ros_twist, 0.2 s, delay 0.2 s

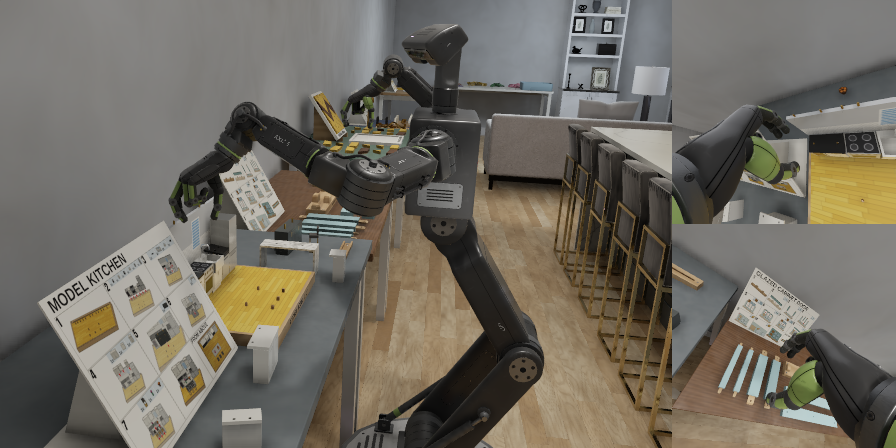R 301 -497 318, 1 -1 -100, 98 -17 1, 67, tips 15 5 125, 24 88 126, 6 88 125, -10 40 66, -22 39 59. L 511 440 231, 1 2 -100, -88 -48 -1, 47, tips 15 -15 124, 24 -78 125, 6 -78 125, -10 -40 66, -22 -39 60. Base. Camera 32 1686 598, 14 -95 -28, -99 -16 4

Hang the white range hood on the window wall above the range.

right_twist: {linear: {x: -0.002, y: 0.000, z: 0.001}, angular: {x: 0.00, y: 0.00, z: 0.00}}
right_gripper: {position: 0.068}
right_thumb: {thumb_x: 0.000, thumb_y: 0.000, thumb_z: 0.000}
right_index: {index_x: 0.000, index_y: 0.000, index_z: 0.000}
right_middle: {middle_x: 0.000, middle_y: 0.000, middle_z: 0.000}
right_ring: {ring_x: 0.000, ring_y: 0.000, ring_z: 0.000}
right_little: {little_x: 0.000, little_y: 0.000, little_z: 0.000}
left_twist: {linear: {x: -0.132, y: 0.237, z: -0.085}, angular: {x: -0.01, y: -0.01, z: 0.86}}
left_gripper: {position: 0.048}
left_thumb: {thumb_x: 0.000, thumb_y: 0.000, thumb_z: 0.000}
left_index: {index_x: 0.000, index_y: 0.000, index_z: 0.000}
left_middle: {middle_x: 0.000, middle_y: 0.000, middle_z: 0.000}
left_ring: {ring_x: 0.000, ring_y: 0.000, ring_z: 0.000}
left_little: {little_x: 0.000, little_y: 0.000, little_z: 0.000}
cmd_vel: {linear: {x: 0.000, y: 0.000}, angular: {z: 0.00}}
